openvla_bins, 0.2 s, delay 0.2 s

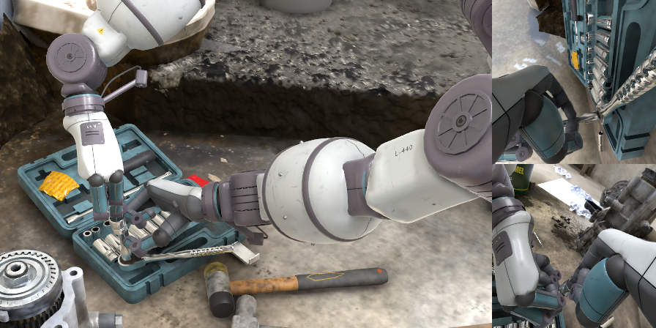R -216 83 1101, 4 86 50, 21 49 -85, 0, tips 30 54 100, 26 59 154, 8 54 93. L -212 128 1131, -79 60 -9, 52 60 -60, 0, tips 24 -45 133, 27 -69 136, 9 -56 79. Camera 856, 3 -81 -58

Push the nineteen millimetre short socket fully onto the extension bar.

128 129 129 128 128 128 0 128 128 128 128 128 128 128 128 128 128 128 128 128 128 128 0 128 126 128 128 130 127 128 128 128
